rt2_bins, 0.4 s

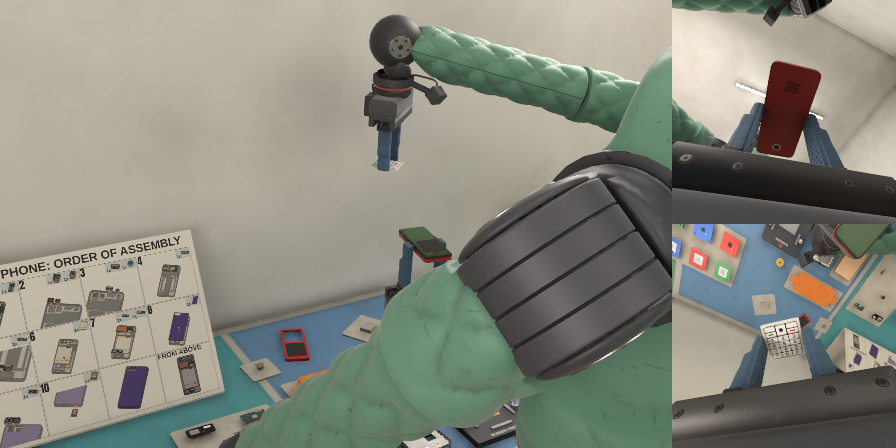R 718 -334 414, 0 0 -100, -39 92 0, 41. L 561 -248 323, 0 0 100, 46 89 0, 48. Base. Camera -190 804 942, 61 -68 -41, -73 -68 4

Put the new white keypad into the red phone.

0 95 150 164 128 128 69 165 128 128 128 128 128 128 168 128 128 128
